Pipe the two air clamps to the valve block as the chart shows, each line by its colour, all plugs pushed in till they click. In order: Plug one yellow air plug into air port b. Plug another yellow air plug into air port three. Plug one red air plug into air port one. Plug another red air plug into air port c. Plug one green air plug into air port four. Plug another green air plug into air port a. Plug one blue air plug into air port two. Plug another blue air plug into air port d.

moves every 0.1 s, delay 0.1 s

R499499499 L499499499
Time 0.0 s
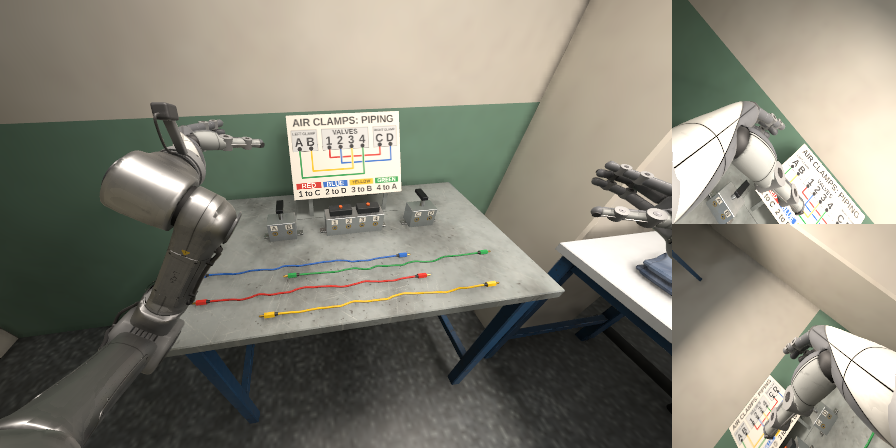C539 R616550338422490562562482576104t509490633i525612635m507613635r489613631e639605214 L450537370556511582583501444103t509510633i525388635m507387635r489387631e408612303

B503497501
B509490504
L500500500 B517480508
R502501502 B526471512
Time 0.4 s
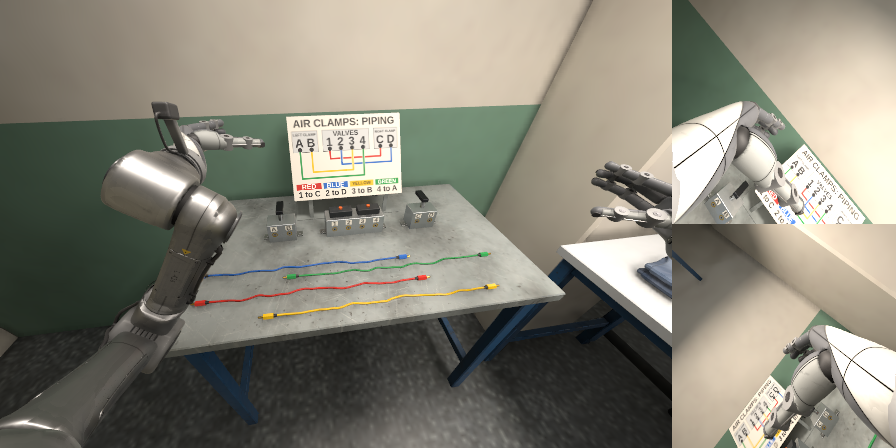C538 R617549339422490562562482576104t509490633i525612635m507613635r489613631e639605214 L450537371556511582583501444103t509510633i525388635m507387635r489387631e409612304

B533464515
B538458517
B541455518
B542455518
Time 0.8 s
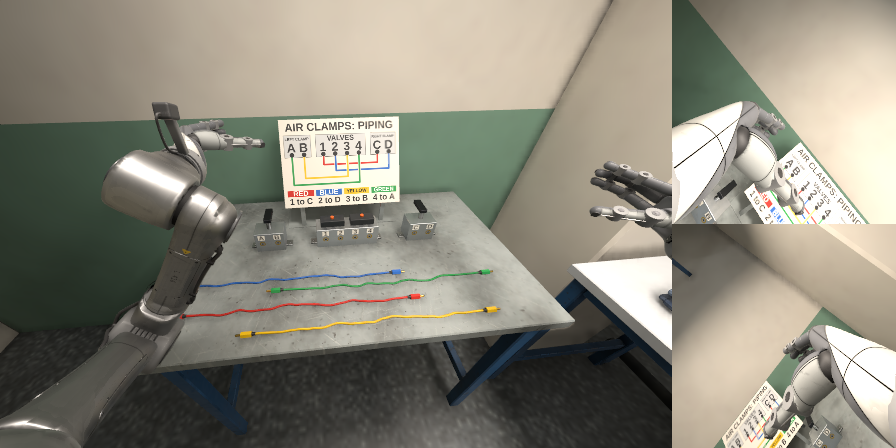C538 R616550339422490562562483576104t509490633i525612635m507613635r489613631e636605211 L450537371556512582583501444103t509510633i525388635m507387635r489387631e406612301

B540457518
B536460516
B530466514
B523474511
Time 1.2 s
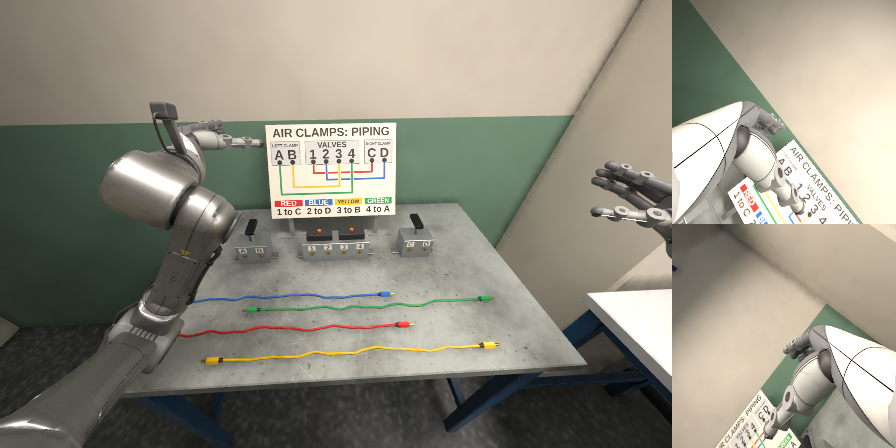C539 R616550338422490562562483576104t509490633i525612635m507613635r489613631e636604211 L450537370556512582583501444103t509510633i525388635m507387635r489387631e406611301

B515483507
hold
hold
hold
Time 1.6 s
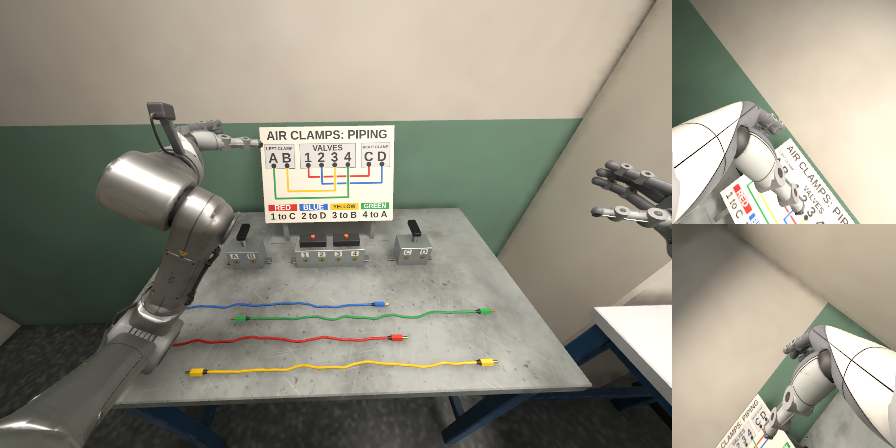C539 R615550338422490561562483576104t509490633i525612635m507613635r489613631e638604213 L449537370556512582583501444103t509510633i525388635m507387635r489387631e407611302

hold
hold
hold
hold
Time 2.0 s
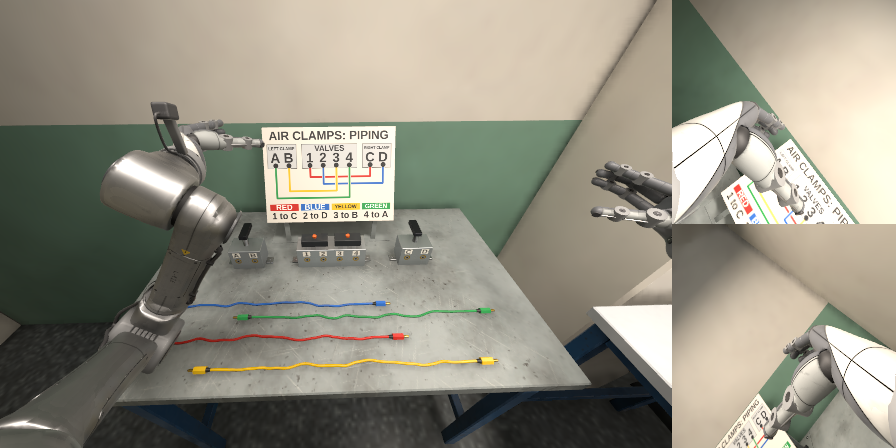C539 R616550338422490562562483576104t509490633i525612635m507613635r489613631e639605214 L450537370556512582583501444103t509510633i525388635m507387635r489387631e408611303

hold
hold
hold
hold
L499498499501500501500
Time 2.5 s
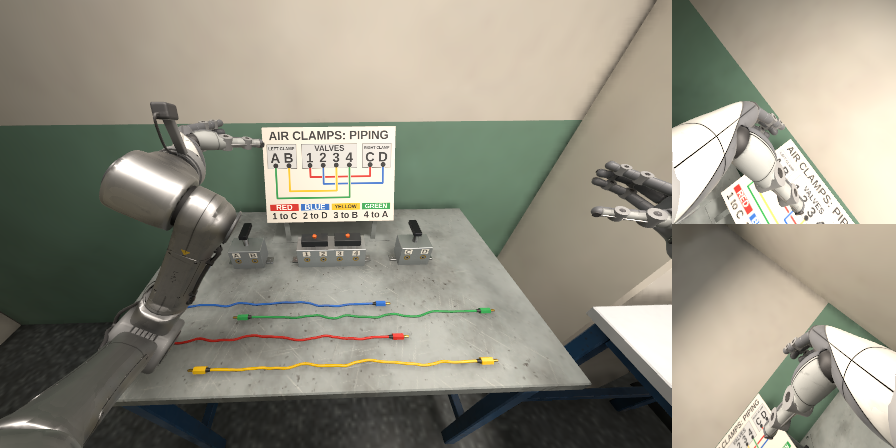C538 R616550338422490562562483576104t509490633i525612635m507613635r489613631e639605214 L450537370556511582583501444103t509510633i525388635m507387635r489387631e408611303

L498493498504499505500
L498488497507499510500e484492499
L499483496510499516500e475486498
L500480495514498521500e468482496
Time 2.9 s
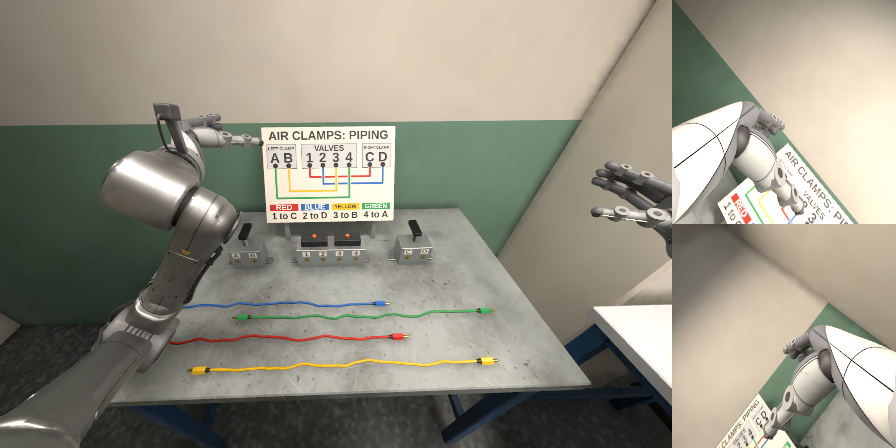C539 R616550338422490562562483576104t509490633i525612635m507613635r489613631e639605214 L450534370554511583583511445103t509510633i525388635m507387635r489387631e405610303

L503478493517498527500e463478493
L506478490518498532500e458473491
L509480488519498537500e455467487
L513487486520499541500e452464481
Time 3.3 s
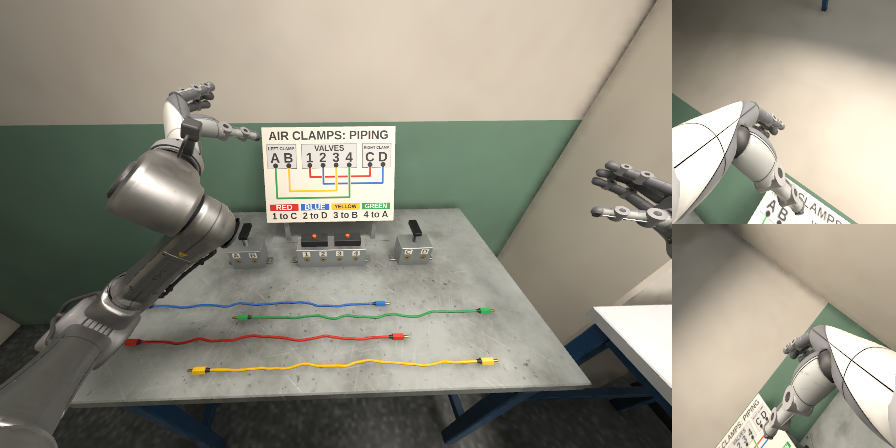C539 R616550338422490562562483576104t509490633i525612635m507613635r489613631e639605214 L451525368546512588571554456103t509510633i525388635m506387635r489387631e389599301

L515495485519499544500e452459477
L516506485518499547500e455456474
L514516486516499548500e457453470
L509526488514500549500e459452464
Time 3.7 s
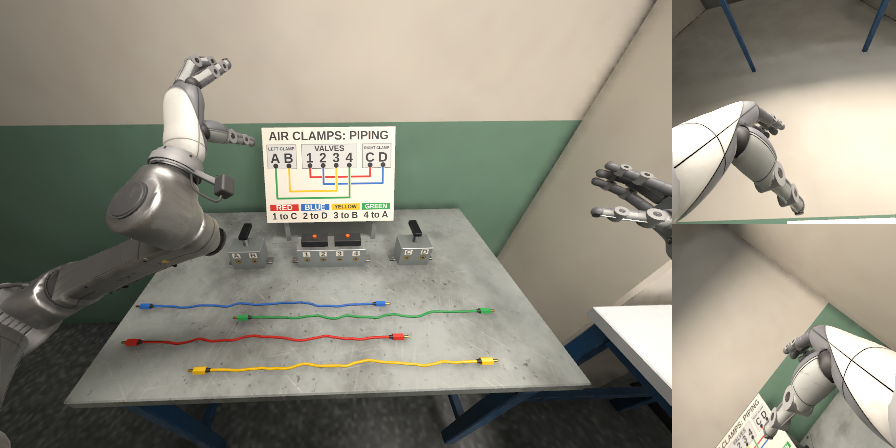C538 R616550338422490562562483576104t509490633i525612635m507613635r489613631e639605214 L457524362533513593520596479103t509510633i525388635m506387635r489387631e370582292

L503533489512500548500e466453463
L497540489509500546500e472453463
L491542491506500542500e478456465
L486540492504500537500e483460467
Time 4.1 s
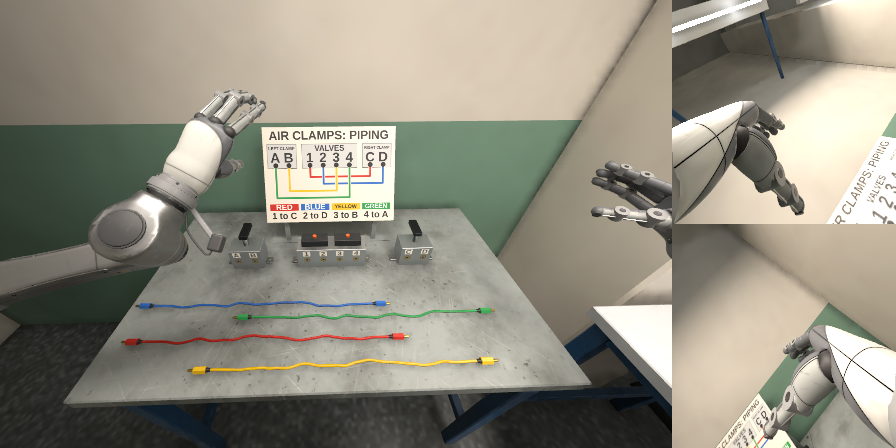C538 R616550338422490562562483576104t509490633i525612635m507613635r489613631e639605214 L459537358520514597451587497103t509510633i525388635m506387635r489387631e355562278

L483536493502500532500e487466470
L482531493500500526500e491473474
L485524494499500519500e494480481
L490514496499500512500
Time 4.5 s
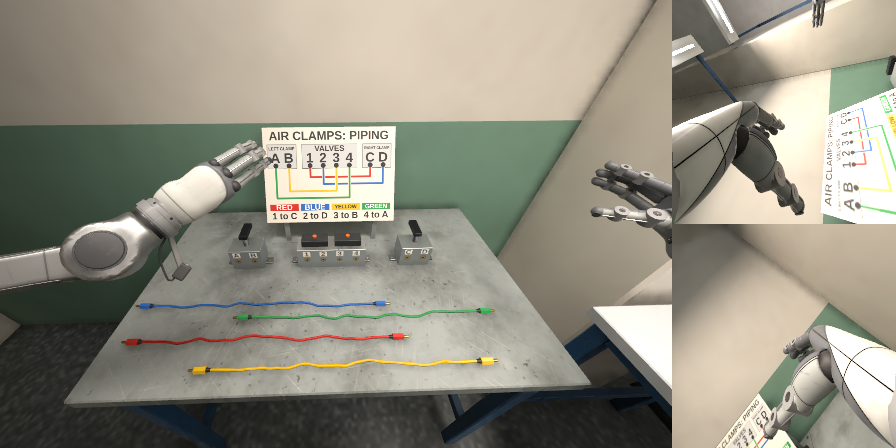C538 R616550338422490562562483576104t509490633i525612635m507613635r489613631e639605214 L452554355511517598416554500103t509510633i525388635m506387635r489387631e350548265

L495505498
hold
hold
L500499499500500501500
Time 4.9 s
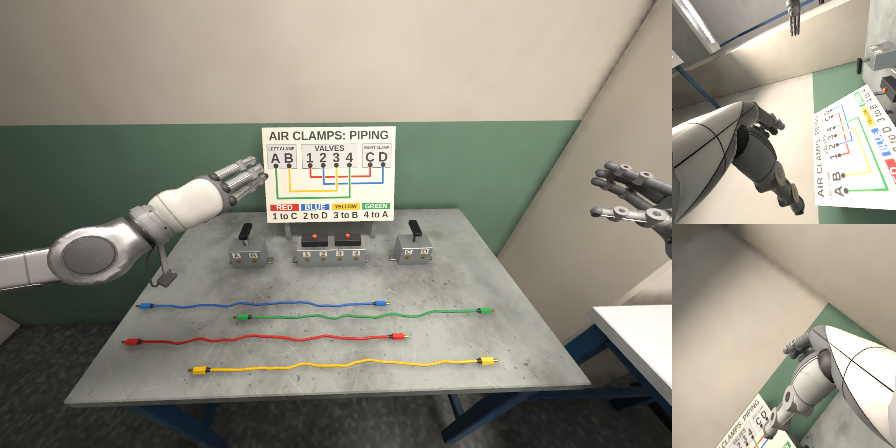C538 R616550338422490562562483576104t509490633i525612635m507613635r489613631e639605214 L449558355509519598410545500103t509510633i525388635m506387635r489387631e349544261

hold
hold
L502502497499502501500
L507506495498504503500
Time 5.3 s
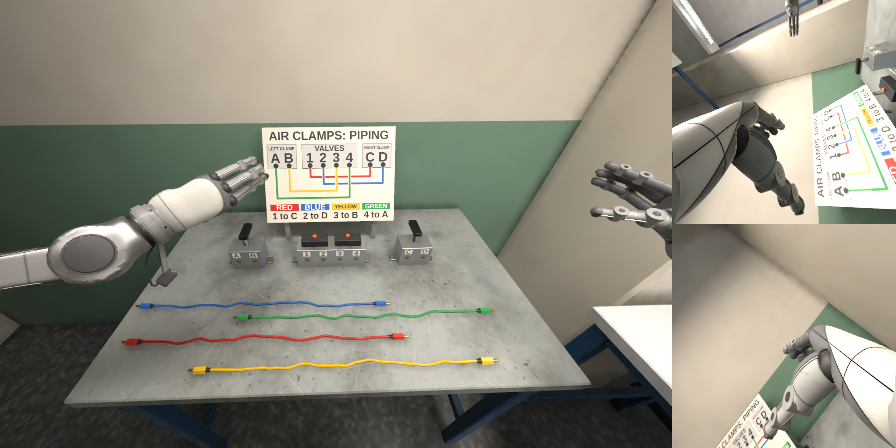C538 R616550338422490562562483576104t509490633i525612635m507613635r489613631e639605214 L449558355509519598410544500103t509510633i525388635m506387635r489387631e349544262

L513512492497507506500
L519520487495511510500
L523527481493514514500e504498510
L525532476491517517500e504496512
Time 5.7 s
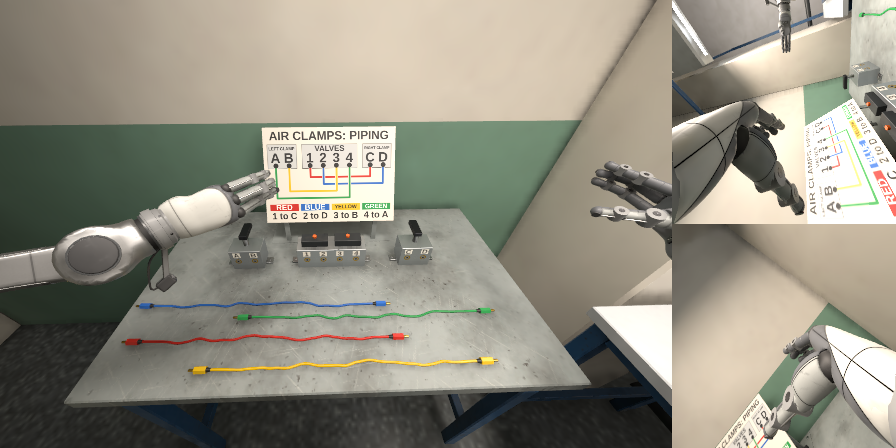C538 R616550338422490562562483576104t509490633i525612635m507613635r489613631e639605214 L455564351517525595407535507103t509510633i525388635m506387635r489387631e349545263

L524537470490521520500e506497513
L520541464489523523500e506497515
L513545459488524526500
L506545455488526528500
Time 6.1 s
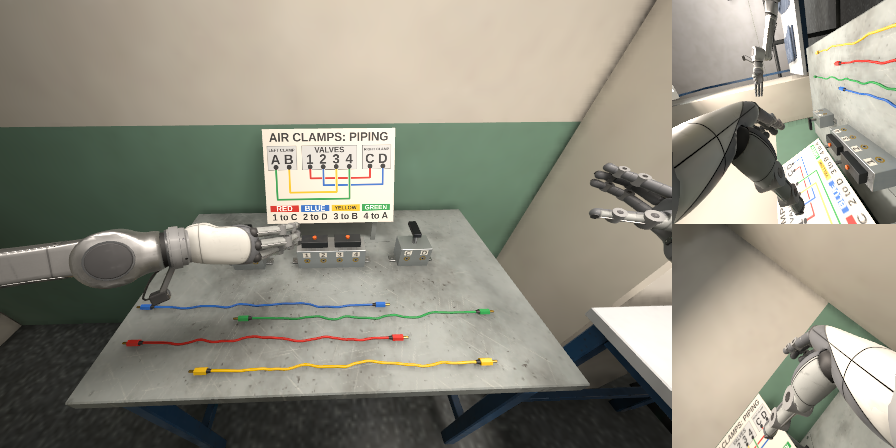C538 R616550338422490562562483576104t509490633i525612635m507613635r489613631e639605214 L466582339533544583406509532103t509510633i525388635m506387635r489387631e351544269

L496543454488527529500
L484540454488526530500
L474535456488525531500
L467528461488524531500e510490520
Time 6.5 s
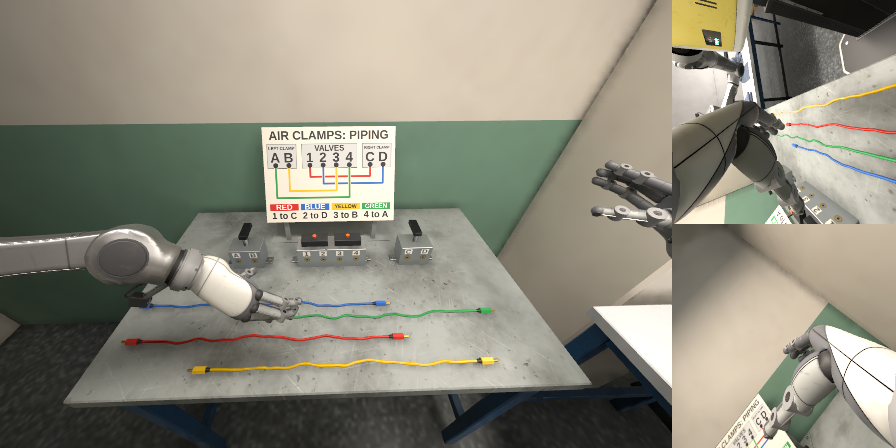C538 R616550338422490562562483576104t509490633i525612635m507613635r489613631e639604214 L465601318536571560428481566103t509510633i525388635m506387635r489387631e354541275

L462520467489523530500e511488520
L460513473490520528500e511490518
L460507479491517526500e509492516
L463501484492514523500e511493515
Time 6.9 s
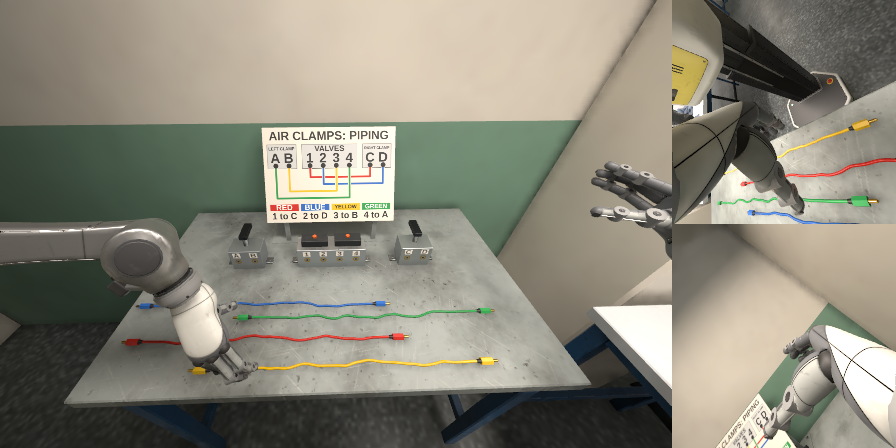C538 R616550338422490562562483576104t509490633i525612635m507613635r489613631e639605214 L449612302518591539466469589103t509510633i525388635m506387635r489387631e357537281

L469498489494511519500
L476497493495509515500
L484497496497505510500
L492498498499502506500
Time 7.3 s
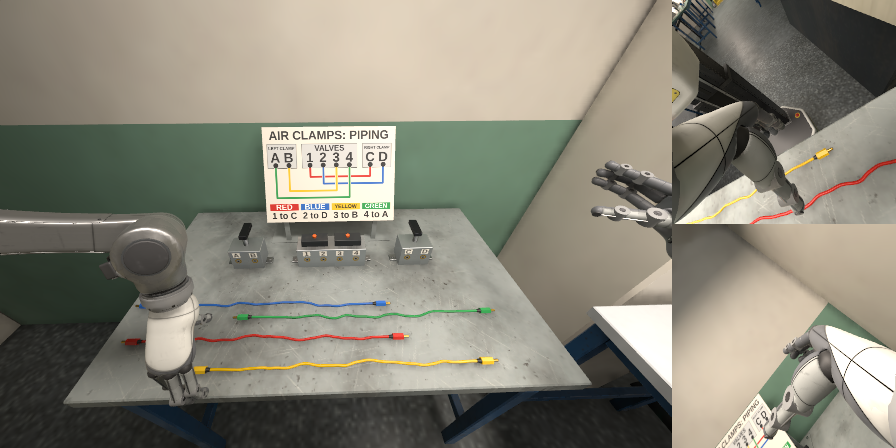C538 R616549338422490562562483576104t509490633i525612635m507613635r489613631e639604214 L434612297498596529492471596103t509510633i525388635m506387635r489387631e360534285

hold
hold
hold
hold
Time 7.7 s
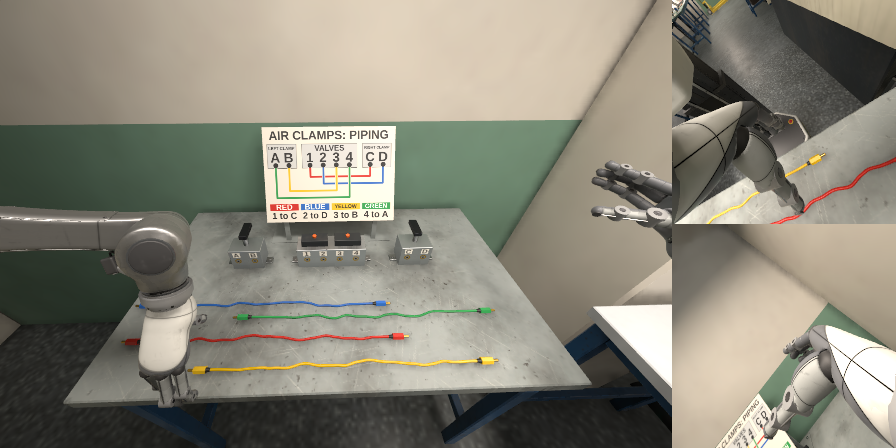C538 R616550338422490562562483576104t509490633i525612635m507613635r489613631e639604214 L432612296494596528496472596103t509510633i525388635m506387635r489387631e361534286

L499499498
hold
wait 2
R498499499
R491500502498497502500
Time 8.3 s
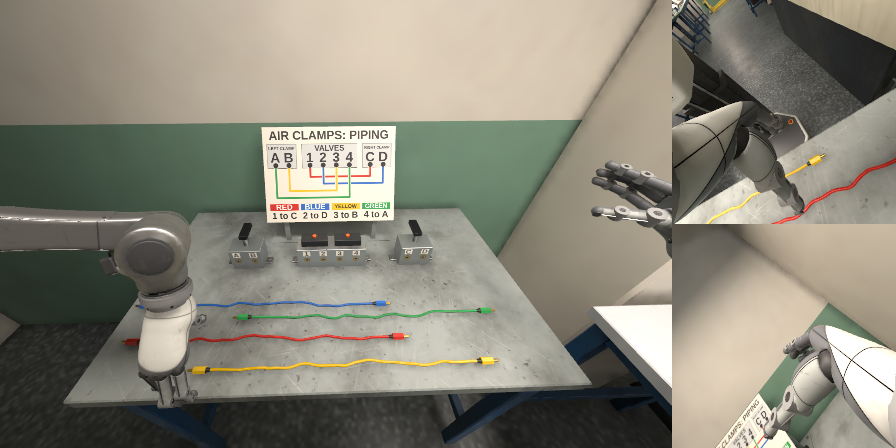C538 R616550338422490562562483576104t509490633i525612635m507613635r489613631e639605214 L432612296493596528496472596103t509510633i525388635m506387635r489387631e361534286

R478503506495491505500e504498512
R462507510491485508500e505498521
R448511513486480510500e508494528 L499500499
R436515512480476511500e510489534
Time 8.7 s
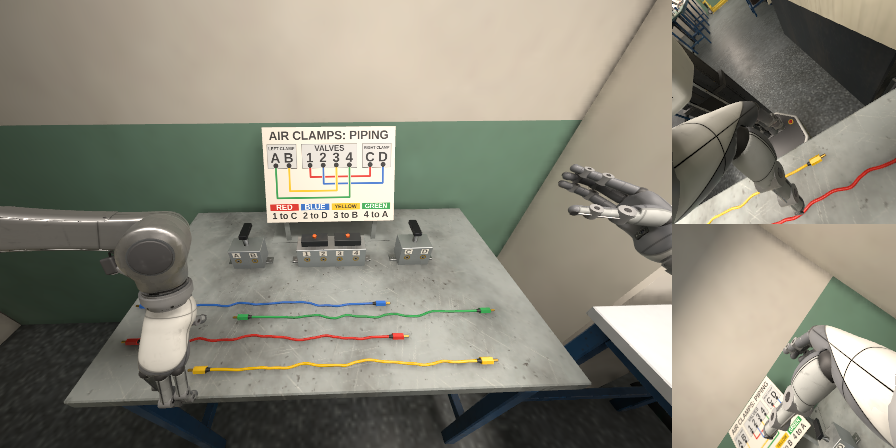C538 R604552342414488549550496587104t509490633i525612635m507613635r489613631e640604219 L432612296493596528496472596103t509510633i525388635m506387635r489387631e361534286

R428519508473475511500e512485539
R426524502467475509500e512481542
R428531496462477506500e512476543
R434536489458480502500e512470542
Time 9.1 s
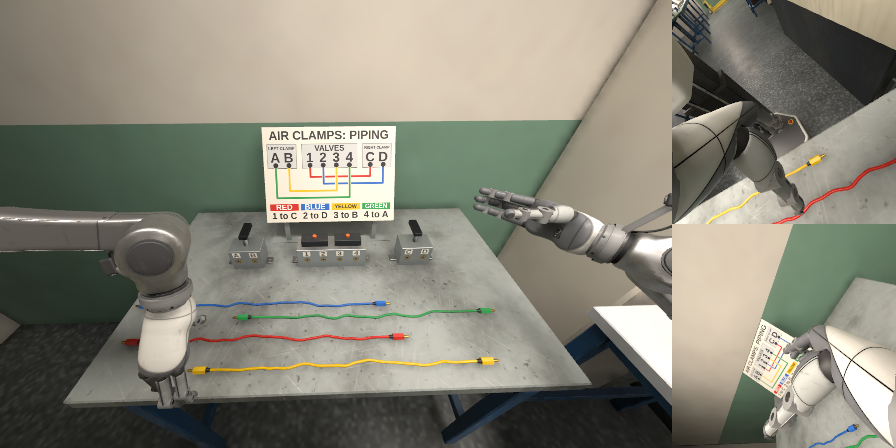C539 R572562343403487520513541590104t509490633i525612635m507613635r489613631e645599235 L432612296493596528496472596103t509510633i525388635m506387635r489387631e361534286

R445541484456485497500e510467541
R459543480455491491500e509465538
R473544477457497487500e507464533
R486541476461501484500e506465528
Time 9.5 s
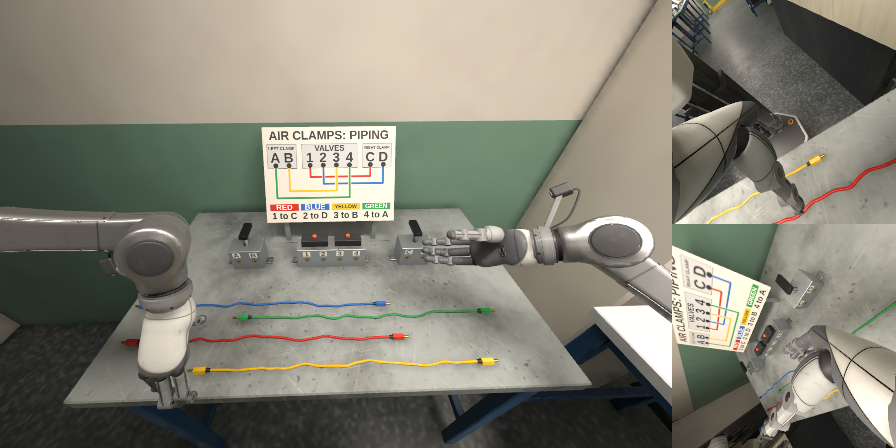C539 R550581336400499506502588547104t509490633i525612635m506613635r489613631e649587252 L432612296493596528496472596103t509510633i525388635m506387635r489387631e361534286

R497537478466504483500e504468524
R505531481472507483500e502473519
R508523484479507484500e501476516
R508516488485505487500
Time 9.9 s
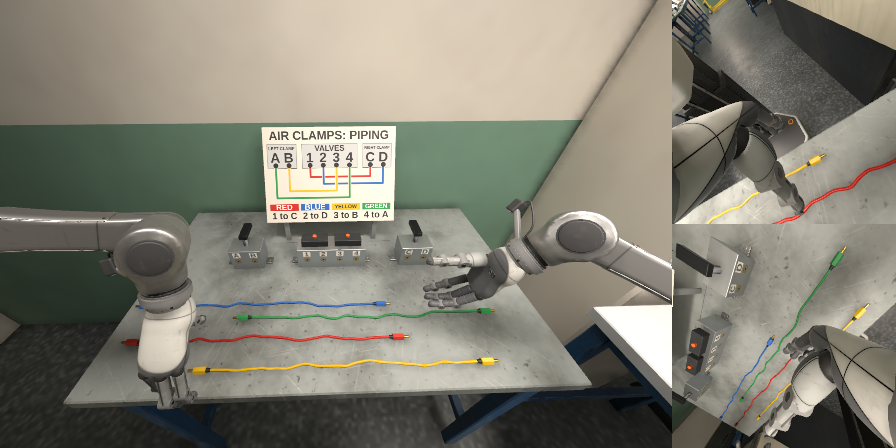C539 R550597327404525509526597501104t509490633i525612635m506613635r489613631e650574260 L432612296493596528496472596103t509510633i525388635m506387635r489387631e361534286

R506509492491504492500
R503504496
R501501498499500499500
hold
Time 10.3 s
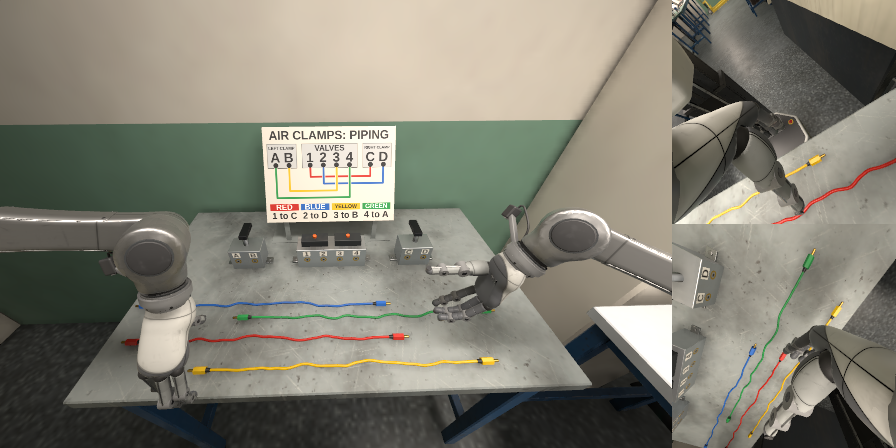C539 R552601325407535510534593489104t509490633i525612635m506613635r489613631e651568263 L432612296493596528496472596103t509510633i525388635m506387635r489387631e361534286

hold
R499499499
hold
hold
R499500498498501499500
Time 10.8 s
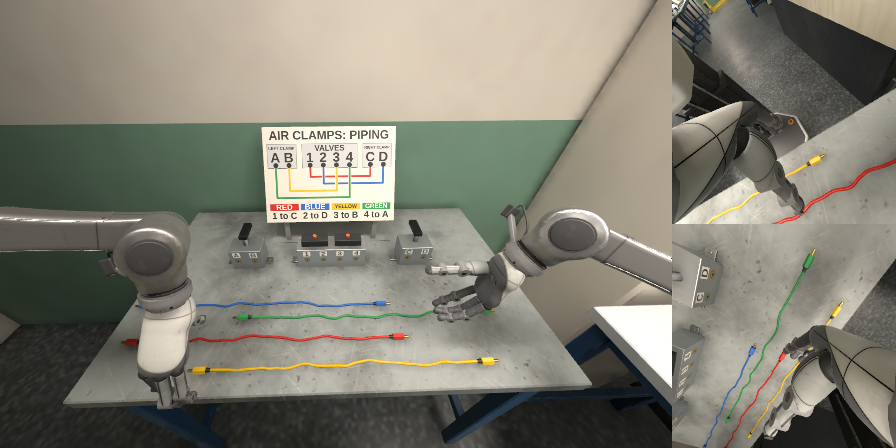C539 R552601325407536510535593489104t509490633i525612635m506613635r489613631e651569263 L432612296493596528495472596103t509510633i525388635m506387635r489387631e361534286

R497502496495503498500e498497508
R494505494492506497500e497493512
R493508492488509494500e497490516
R494509489485511492500e495487520
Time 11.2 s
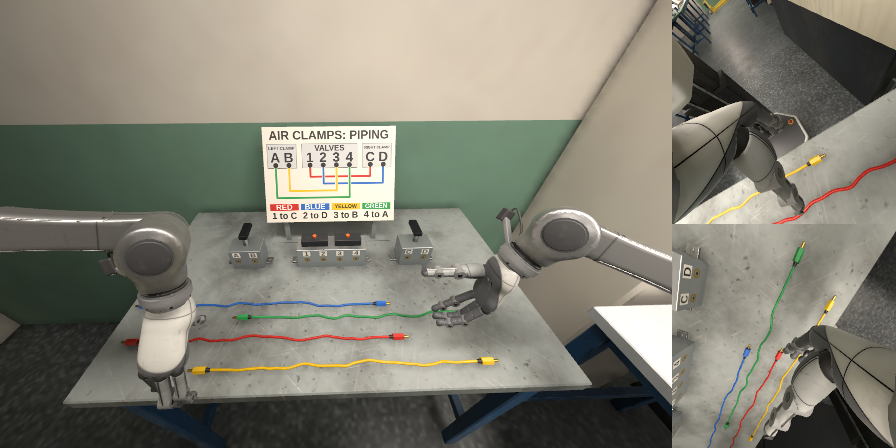C539 R550603323409540512537590477104t509490633i525612635m506613635r489613631e650567266 L432612296493596528496472596103t509510633i525388635m506387635r489387631e361534286

R496511487483514489500e494486522
R500512485482517486500e492483524
R505512483482519483500e492477524
R510511481483522480500e493475522
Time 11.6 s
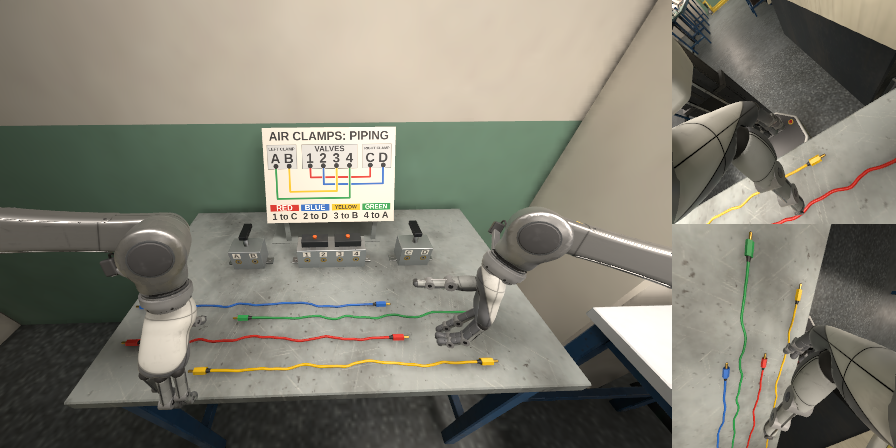C539 R550610318422560519543573446104t509490633i525612635m506613635r489613631e648561274 L432612296493596528496472596103t509510633i525388635m506387635r489387631e361534286

R515508481485524479500e492474521
R519505481486525477500e490472518
R523503481488525476500e490472518
R526500482491525477500e491473512
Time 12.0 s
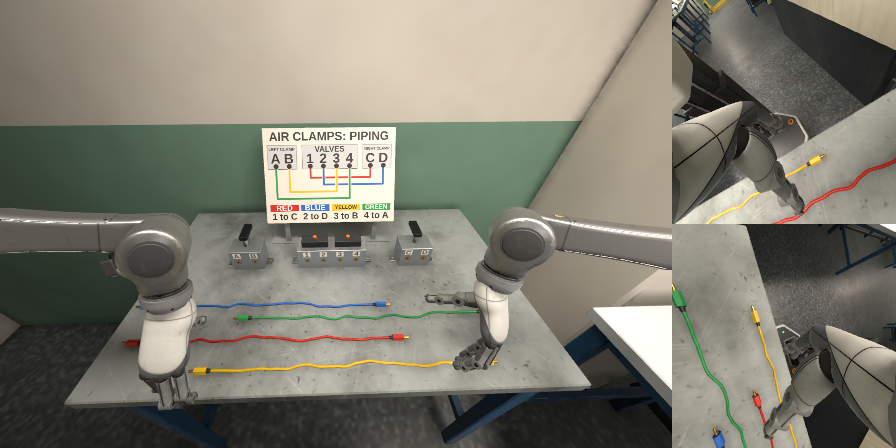C539 R559615310455585527536545418104t509490633i525612635m506613635r489613631e645549282 L432613296493596528496472596103t509510633i525388635m506387635r489387631e361534286

R526497483494524478500e492475509
R523495485496522480500e493478508
R520494487497518483500e494482506
R517495489498514486500e496487504
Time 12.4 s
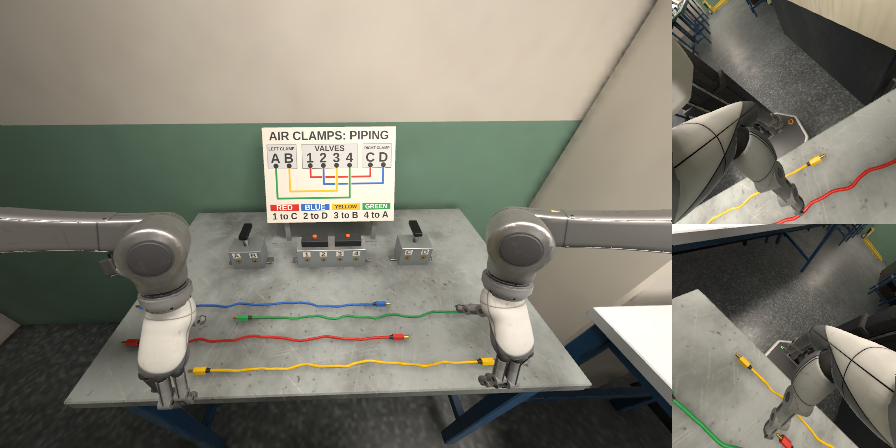C539 R571614304493596529516530406104t509490633i525612635m506613635r489613631e642537285 L432612296493596528496472596103t509510633i525388635m506387635r489387631e361534286

R512496492499510490500e497491503
R506497495499506495500e497495503
hold
hold
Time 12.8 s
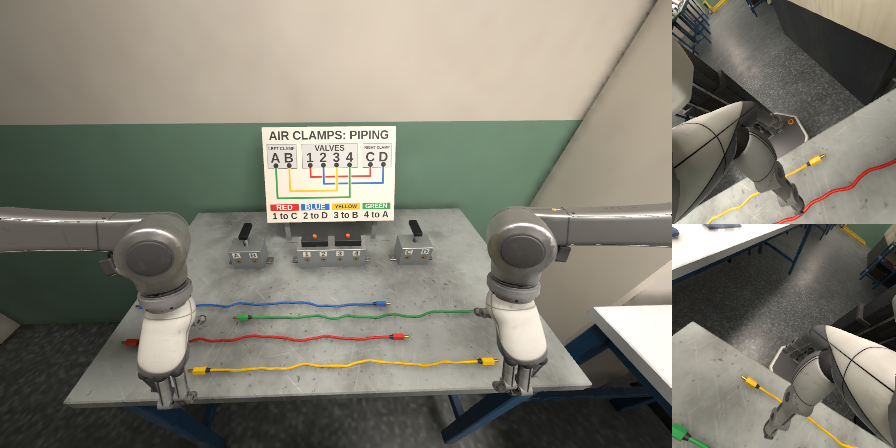C539 R577612301509596527507527404104t509490633i525612635m506613635r489613631e641532286 L432612296493596528496472596103t509510633i525388635m506387635r489387631e361534286

hold
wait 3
R500499498
hold
hold
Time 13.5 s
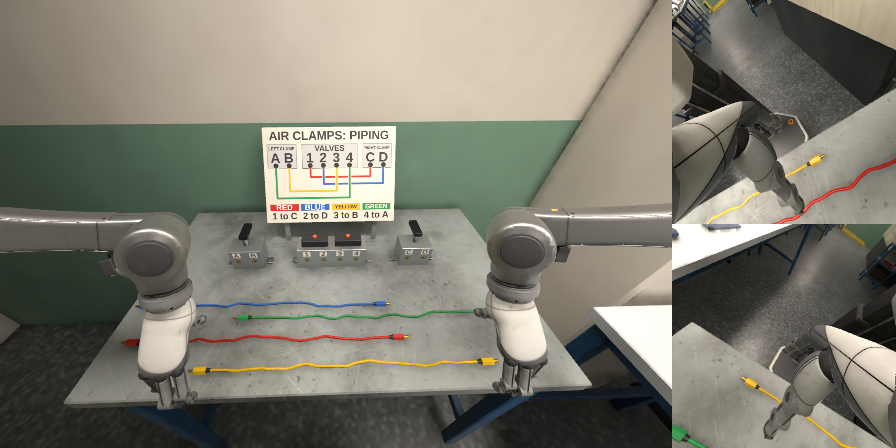C539 R576613301509596527507526404104t509490633i525612635m506613635r489613631e641532286 L432612296493596528496472596103t509510633i525388635m506387635r489387631e361534286

R500499499
Li499500500m500502500
Li497500500m499521498r499511501
Li494500500m499547484r499545493
Li493500500m500557458r500563468
Lm501539455r501551444
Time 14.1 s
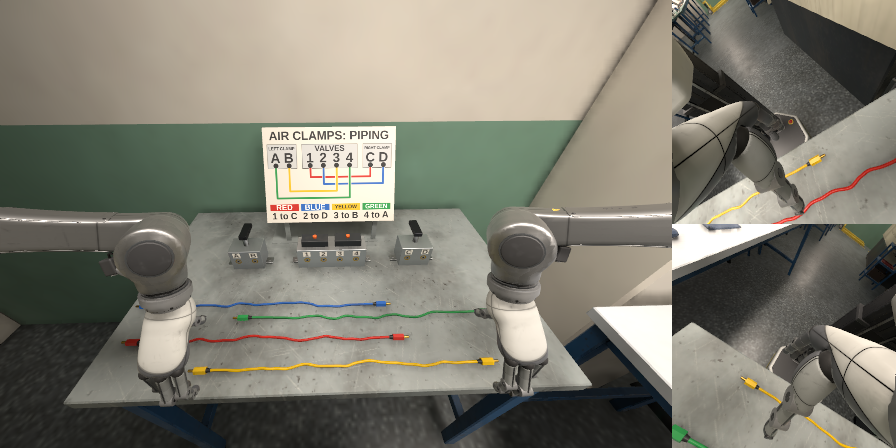C539 R577612301509596527507526404104t509490633i525612635m506613635r489613631e641532286 L432612296493596528495472596093t509510633i521388635m506414631r488406632e361534286

Lm501516469r502522451
hold
Lm500501493
Lr500500498
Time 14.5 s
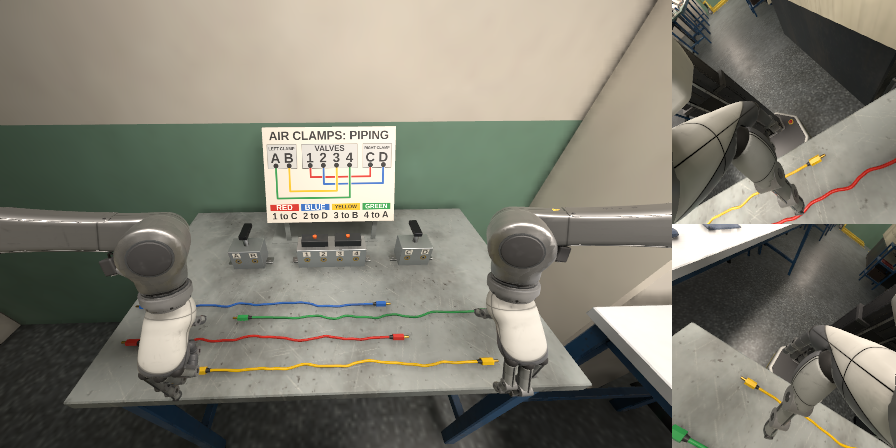C539 R577612301509596527507526404104t509490633i525612635m506613635r489613631e641532286 L432612296493596528495472596072t509510633i517389635m506453585r489457573e361534286

Ri499500500m500498500
Ri497500500m499479498r499489501
Ri494500500m498453484r499455493
Ri493500500m500443458r500437468
